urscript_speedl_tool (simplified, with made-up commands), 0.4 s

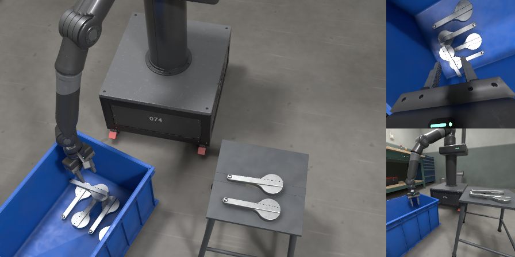R -400 1575 892, 17 97 -16, -61 -3 -79, 48. Camera 1787, 0 82 57, 100 0 0

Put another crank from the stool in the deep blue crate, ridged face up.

speedl(in_tool([0.096, 0.010, -0.200, 0.02, 0.06, -0.03]), a=5)
rq_move(143)
